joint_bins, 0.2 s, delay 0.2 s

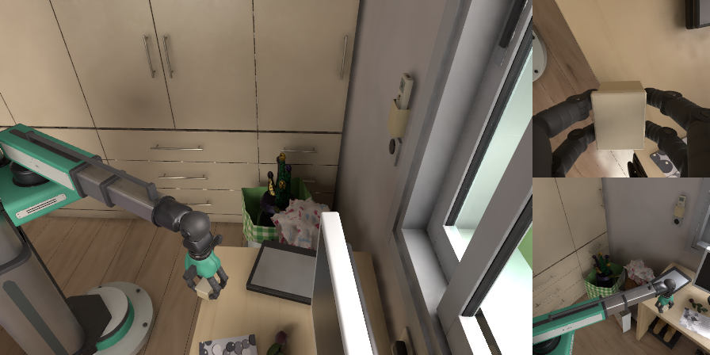R joints 72 92 154 0 -90 -5, 269 -693 68, 0 0 -100, 38 -92 0, 36, tips 19 -25 147, 18 26 147, -18 27 146, -18 -25 146. Torso joints 734. Camera 12 -1264 923, 51 60 -61, 75 -66 -2

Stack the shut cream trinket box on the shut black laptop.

119 140 140 128 128 136 43 128 128 128 128 128 128 128 128 128 128 128 128 128
